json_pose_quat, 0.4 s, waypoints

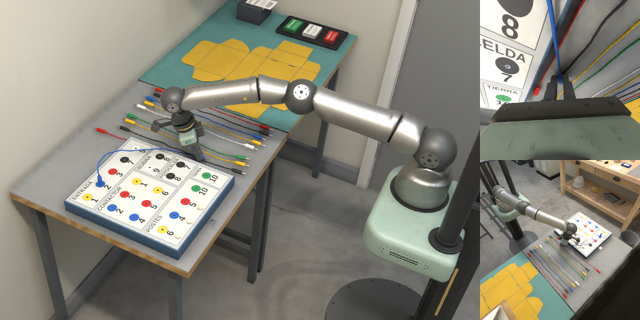R 691 116 23, -27 -18 -95, 54 -84 0, 11. Camera -1 1363 1284, 30 -68 -67, -89 -45 6
{"arm": {"position": [0.691, 0.116, 0.023], "rotation": [0.048, 0.946, 0.279, -0.158], "gripper": 0.011}}

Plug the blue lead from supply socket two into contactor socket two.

{"arm": {"position": [0.712, 0.209, 0.126], "rotation": [0.008, 0.975, 0.217, -0.038], "gripper": 0.000}}
